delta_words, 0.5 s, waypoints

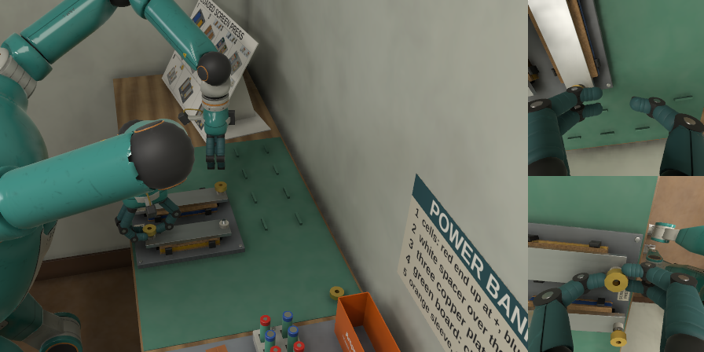R -225 825 950, 1 100 1, -92 1 -38, 18, tips 0 -20 130, 12 15 131, -12 17 131. L -98 786 1169, 0 100 0, 0 0 100, 33, tips 0 26 130, 12 -24 130, -12 -24 131. Base. Camera 1690, 1 58 82, 100 -1 0

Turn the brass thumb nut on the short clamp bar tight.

R away 1 cw 55 tipleft 1 close 15t500505497i500496498m500495498 L right 0 open 1t500500500i500500500m500500500 B500500500
